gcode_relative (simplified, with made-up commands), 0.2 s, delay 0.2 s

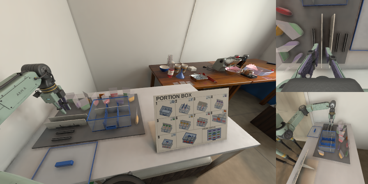R 746 259 125, 0 -1 -100, -98 20 0, 20. Base. Camera 238 -29 543, 75 -27 -60, -34 -94 0

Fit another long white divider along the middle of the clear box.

G91 G1 X-0.2 Y0.3 Z-2.3 A0.2 B0.0 C0.0 S20.0
